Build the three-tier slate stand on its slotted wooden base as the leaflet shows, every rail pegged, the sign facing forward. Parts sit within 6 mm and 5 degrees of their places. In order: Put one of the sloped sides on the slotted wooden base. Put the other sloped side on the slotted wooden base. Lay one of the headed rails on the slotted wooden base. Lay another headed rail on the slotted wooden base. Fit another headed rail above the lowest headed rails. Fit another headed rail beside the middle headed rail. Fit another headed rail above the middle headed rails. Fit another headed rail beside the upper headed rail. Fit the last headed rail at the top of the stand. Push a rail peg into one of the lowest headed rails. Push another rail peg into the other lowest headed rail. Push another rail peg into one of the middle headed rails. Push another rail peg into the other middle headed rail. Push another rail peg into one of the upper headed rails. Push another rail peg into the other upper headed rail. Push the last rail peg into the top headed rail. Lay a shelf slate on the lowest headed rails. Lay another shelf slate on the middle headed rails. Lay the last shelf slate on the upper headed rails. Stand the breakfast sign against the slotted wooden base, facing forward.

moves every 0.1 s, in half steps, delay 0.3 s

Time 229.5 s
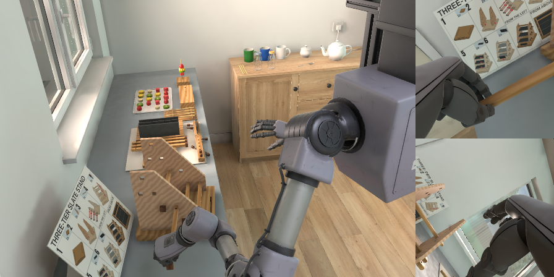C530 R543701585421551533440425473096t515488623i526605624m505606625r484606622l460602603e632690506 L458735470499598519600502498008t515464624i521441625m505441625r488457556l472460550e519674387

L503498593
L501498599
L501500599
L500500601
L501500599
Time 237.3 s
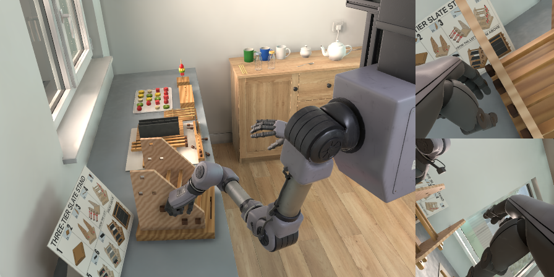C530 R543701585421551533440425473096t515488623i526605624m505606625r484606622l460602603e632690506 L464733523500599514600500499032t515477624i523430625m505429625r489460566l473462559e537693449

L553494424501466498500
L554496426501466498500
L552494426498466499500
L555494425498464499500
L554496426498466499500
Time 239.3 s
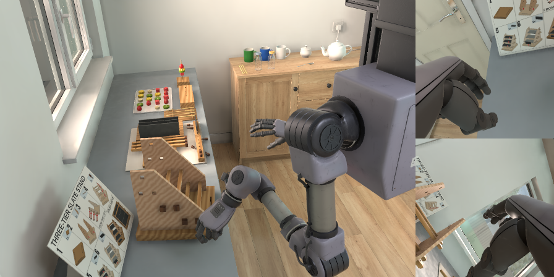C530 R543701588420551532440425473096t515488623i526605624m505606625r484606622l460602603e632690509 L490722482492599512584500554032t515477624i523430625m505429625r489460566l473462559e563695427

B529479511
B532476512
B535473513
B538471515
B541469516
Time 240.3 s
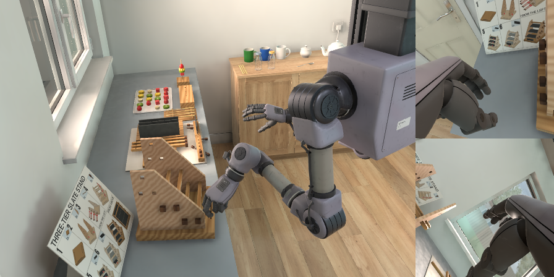C530 R537701624418551525443425467096t515488623i526605624m505606625r484606622l460602603e634690552 L495722514491599511579500562032t515477624i523430625m505429625r489460566l473462559e572695463

B556458521
B558457522
B558457522
B559456523
B561455523
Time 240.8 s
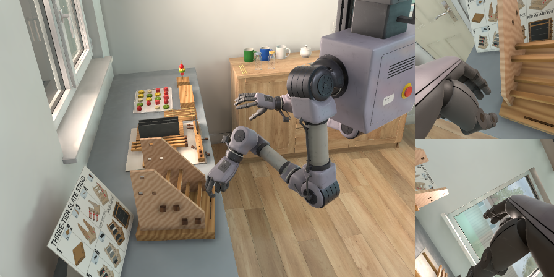C530 R531701654416551519446425463096t515488623i526605624m505606625r484606622l460602603e632690588 L496722541490599510574500567032t515477624i523430625m505429625r489460566l473462559e577695495

B562454523
B562454523
B561454523
B561454523
B561455523
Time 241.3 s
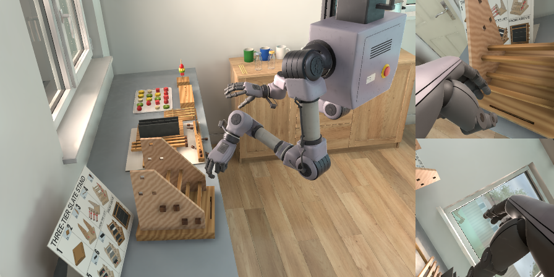C530 R520701686415551511449425458096t515488623i526605624m505606625r484606622l460602603e627690629 L495722571490599509568500573032t515477624i523430625m505429625r489460566l473462559e580695532

B560456523
B559456523
B557457521
B555458521
B554460520
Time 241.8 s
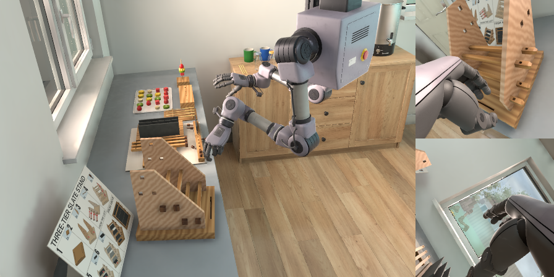C530 R507701718414551504453425454096t515488623i526605624m505606625r484606622l460602603e618690670 L492722601489599508561500579032t515477624i523430625m505429625r489460566l473462559e580695569

B553461520
B550463519
B547464518
B544466517
B542468516
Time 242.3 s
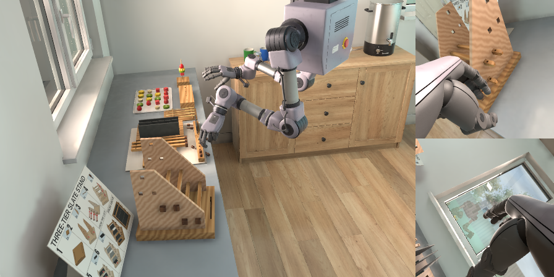C530 R493701745414551497456425451096t515488623i526605624m505606625r484606622l460602603e608690707 L487722628488599508555500583032t515477624i523430625m505429625r489460566l473462559e577695603

B539471515
B535473513
B533475512
B529478511
B525481510
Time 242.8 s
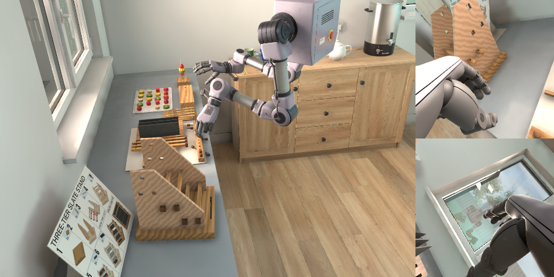C530 R482701764414551493459425448096t515488623i526605624m505606625r484606622l460602603e597690735 L482722646488599507550500586032t515477624i523430625m505429625r489460566l473462559e573695630

B521484508
B518486507
B514489505
B509493504
B505496502
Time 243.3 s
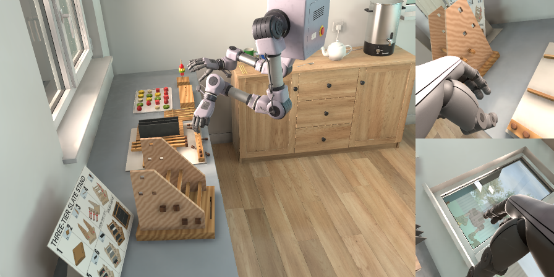C530 R473701778415551489461425447096t515488623i526605624m505606625r484606622l460602603e589690753 L478722660488599506547500588032t515477624i523430625m505429625r489460566l473462559e569695647

hold
hold
hold
hold
hold
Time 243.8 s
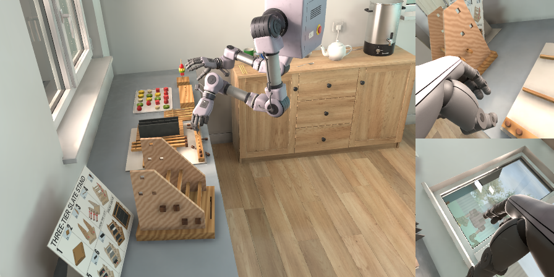C530 R470701781415551488462425446096t515488623i526605624m505606625r484606622l460602603e587690758 L477722663487599506546500589032t515477624i523430625m505429625r489460566l473462559e568695652

L485512516500490500500i500501500
L470526534500480500500t500496500i500505500m500503500
L453538555500472500500i499506500m500504500
L446546563500466500500t500496500i499506500m500504500
L443548566500464500500t500496500m500504500
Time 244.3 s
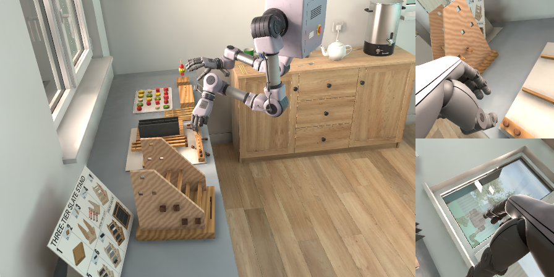C530 R471701781415551488462425446096t515488623i526605624m505606625r484606622l460602603e587690758 L475724665487599506542500591032t515477624i523430626m505429625r489460566l473462559e567695653

L443550566500462500500t500498500m500501500
L443550566502462501500t501487497i499507498m500506498r500500498l500500499
L445548565502464501500t500499500i500500499m500502500r500501500l500500501
L454540553500470500500t501494498i500503499m500503499r500500499l500501500
L466530538500478500500t500505501i500496501m500499501r500500501l500500501
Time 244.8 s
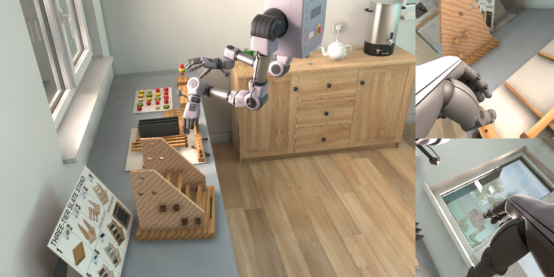C530 R471701781415551489462425446096t515488623i526605624m505606625r484606622l460602603e587690758 L462736680486599501514500599020t515471624i522437626m505434625r489460566l473462559e546694671

L484516520
hold
hold
Lt500501501
L498504499
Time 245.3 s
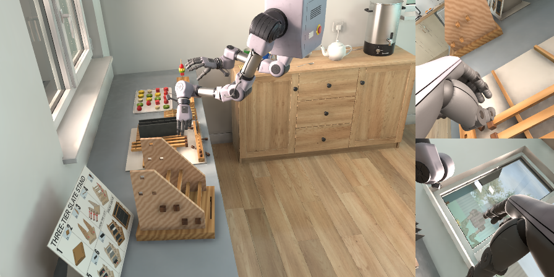C530 R470701781415551488462425446096t515488623i526605624m505606625r484606622l460602603e587690758 L451744692486599498491500600017t515469624i522437625m505437625r489460566l473462560e528687683

L499520497
L501538498500498500500
L501554498
L500558500
L500554500
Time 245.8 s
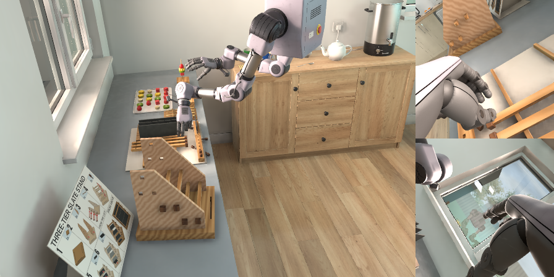C530 R470701781415551488462425446096t515488623i526605624m505606625r484606622l460602603e587690758 L452747692486599499491500600018t515470625i522437625m505437625r489460566l473462560e528687683

L500544500
L500534500
L500524500
L500514500
hold
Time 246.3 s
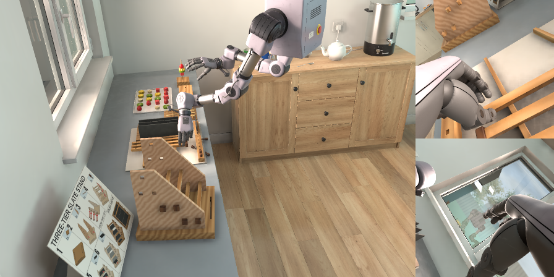C530 R471701781415551488462425446096t515488623i526605624m505606625r484606622l460602603e587690758 L452761692486599498490500600018t515470625i522437625m505437625r489460566l473462560e524685684

L500500500
hold
Lt500497500i500501500m500501501
Lt500494500i500505500m500504501
Lm500505500
Lt500494500i500505500m500506500
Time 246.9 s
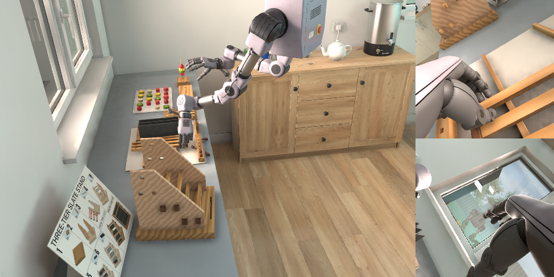C530 R471701781415551488462425446096t515488623i526605624m505606625r484606622l460602603e587690758 L452763692486599499490500600018t515470625i522437625m505437625r489460566l473462560e523684685

Lt500493498i500503499m500504498
Lt502479492i499509496m500509495r500500498l500500498
Lt504467484i499515493m500515491r500500497
Lt505465482i499518493m500517491l500500497
Lr500500497
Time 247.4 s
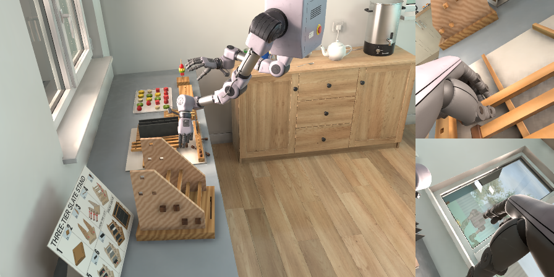C530 R471701781415551488462425446096t515488623i526605624m505606625r484606622l460602603e587690758 L452763692486599499490500600010t515466625i522441626m505440626r489460566l473462560e523684685

Li498519492m500518491r500500497l500500498
Ll500500498
Lr500500497l500500498
hold
Lr500499497l500499498
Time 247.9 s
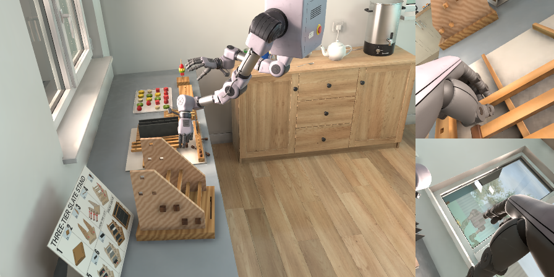C530 R471701781415551488462425446096t515488623i526605624m505606625r484606622l460602603e587690758 L452763692486599499490500600008t515463624i522440625m505440625r489460561l473462556e523684685

hold
hold
L500496500r500499499l500499498
L500480500
L500462500
L501436498501504498500r500499499l500499499
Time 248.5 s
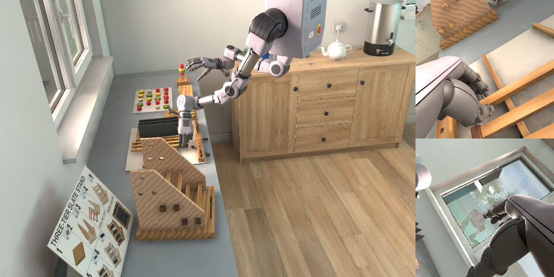C530 R471701781415551488462425446096t515488623i526605624m505606625r484606622l460602603e587690758 L452763692486599499490500600008t515463624i522441625m505441625r488459557l473461553e523684685

L502418494500510500500
L508418484498520499500
L514430475496532500500
L517438472494538500500
L517440472494538500500
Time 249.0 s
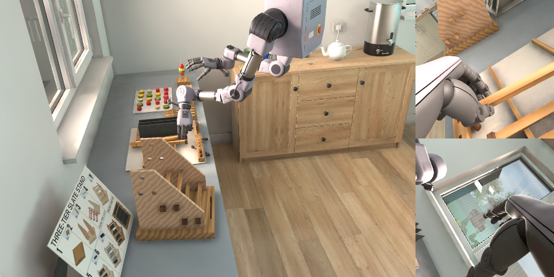C530 R470701781415551488462425446096t515488623i526605624m505606625r484606622l460602603e587690758 L452751691486599500494500600008t515463624i522441625m505441625r488457556l472460551e529687682

L514442475496538500500
L513446477496538500500
L513450482496538500500
L515450484496538500500
L514452486496538500500
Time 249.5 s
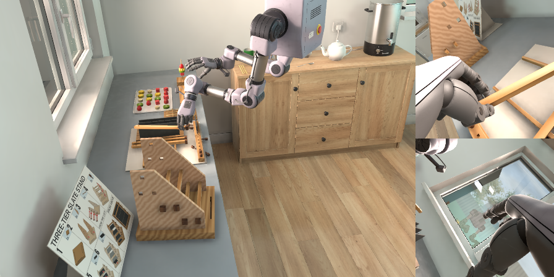C530 R471701781415551488462425446096t515488623i526605624m505606625r484606622l460602603e587690758 L456732684486599501528503596008t515463624i522441625m505441625r488457556l472460551e542693674

L514454486496540500500
L512458490496538499500
L512458492496538499500
L511460494497538501500
L512464496497538501500
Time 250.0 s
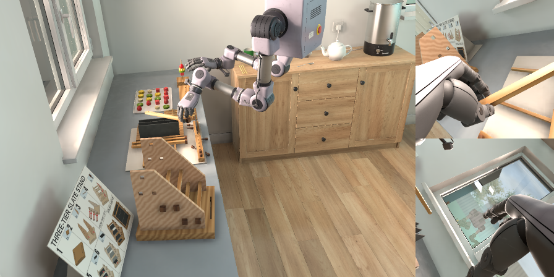C530 R471701781415551488462425446096t515488623i526605624m505606625r484606622l460602603e587690758 L460719680487599502561507579008t515463624i522441625m505441625r488457556l472460551e553695668

L513466499496538500500
L511466500496536499500
L510468502498536499500
L511470504498538499500
L510474506496538500500
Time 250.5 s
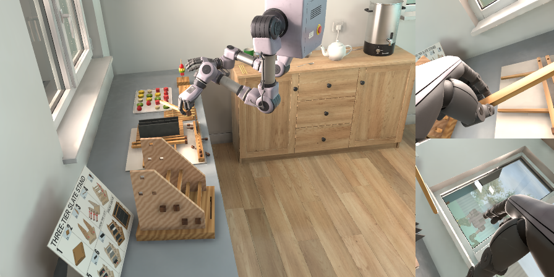C530 R471701781415551488462425446096t515488623i526605624m505606625r484606622l460602603e587690758 L463709679488599502584509553008t515463624i522441625m505441625r488457556l472460551e559695664

L510476508496538500500
L509476510498538499500
L510478512498538499500
L510482514498538499500
L509484516496538499500
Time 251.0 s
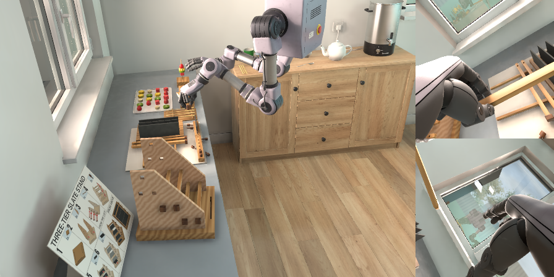C530 R471701781415551488462425446096t515488623i526605624m505606625r484606622l460602603e587690758 L466702680489599503597510524008t515463624i522441625m505441625r488457556l472460551e562695660

L508486518496536500500
L509486521497538501500
L510488523498538499500
L508490524496538499500
L506492528498538499500
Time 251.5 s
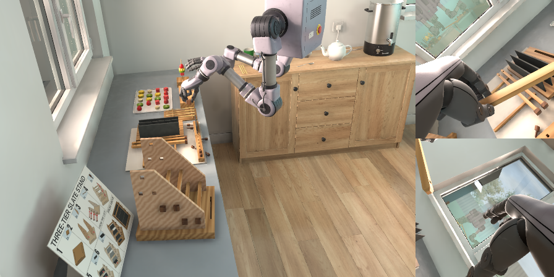C530 R470701781415551488462425446096t515488623i526605624m505606625r484606622l460602603e587690758 L469697685491600503599510486008t515463624i522441625m505441625r488457556l472460551e560696656

L508496529498538499500
L507498526498534499500
L506498524498526499500
L503498514498516499500
hold
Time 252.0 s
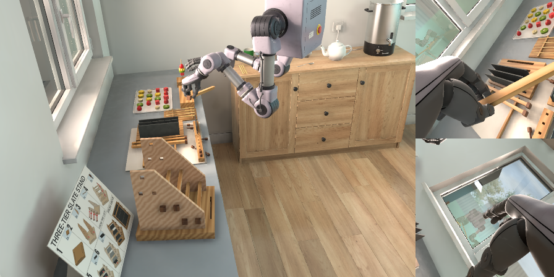C530 R471701781415551488462425446096t515488623i526605624m505606625r484606622l460602603e587690758 L471695692492600503588508452008t515463624i522441625m505441625r488457556l472460551e556696653

hold
L500500500503500499500
B498502499
B495505499
Li498520491m500517491 B491509498
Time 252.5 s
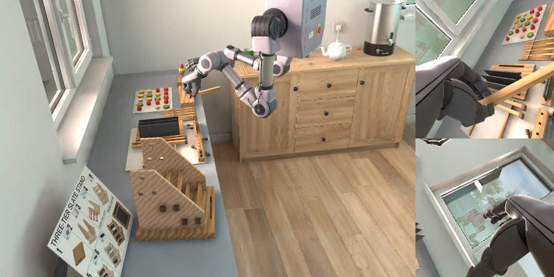C530 R471701781415551488462425446096t515488623i526605624m505606625r484606622l460602603e587690758 L471695694493600502582507444008t515463624i522441625m505441625r488457556l472460551e554696653

B488512497
B485515495
B481519494
B478523494
B475525493
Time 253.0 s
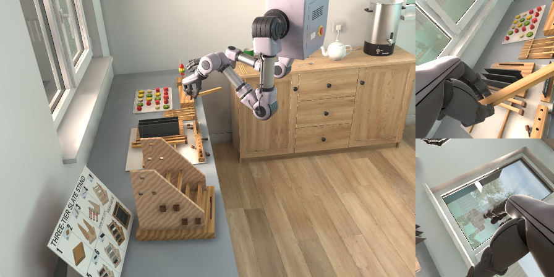C530 R472701776415551489461425447096t515488623i526605624m505606625r484606622l460602603e588690754 L473695690493600503582508443008t515463624i522441625m505441625r488457556l472460551e554696648

B472528492
B468531491
B466534491
B464537490
B461540489
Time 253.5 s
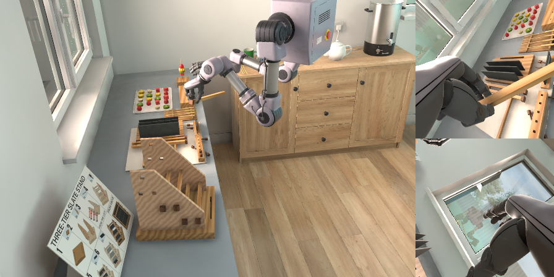C530 R478701761415551491460425448096t515488623i526605624m505606625r484606622l460602603e593690737 L476695675493600503580508441008t515463624i522441625m505441625r488457556l472460551e556696632

B459542488
B456544487
B454546487
B453548487
B452549487
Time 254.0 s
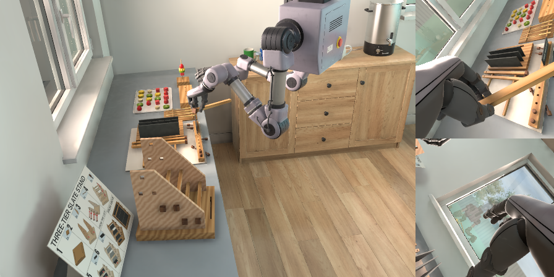C530 R485701740414551494458425449096t515488623i526605624m505606625r484606622l460602603e599690709 L480695653493600503578507438008t515463624i522441625m505441625r488457556l472460551e559696606

B450551486
B449552485
B447554484
B448553485
B446555485
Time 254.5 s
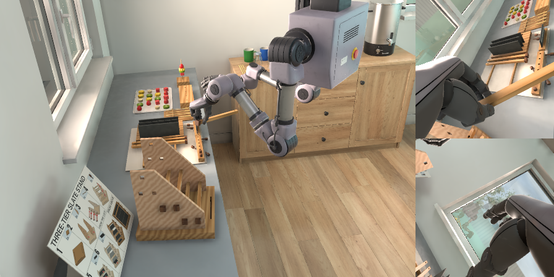C530 R494701706414551499455425452096t515488623i526605624m505606625r484606622l460602603e606690673 L484695620493600504575508434008t515463624i522441625m505441625r488457556l472460551e560696572

B446556485
B446555485
B446555484
Lt506467483m500516492 B447554485
B447554485
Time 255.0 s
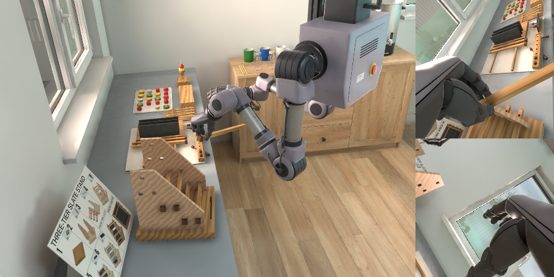C530 R502701672414551504453425454096t515488623i526605624m505606625r484606622l460602603e612690632 L487695586494600504571507430008t515463624i522441625m505441625r488457556l472460551e560696534

B448554485
B450552485
B451550486
B453547487
B453547487
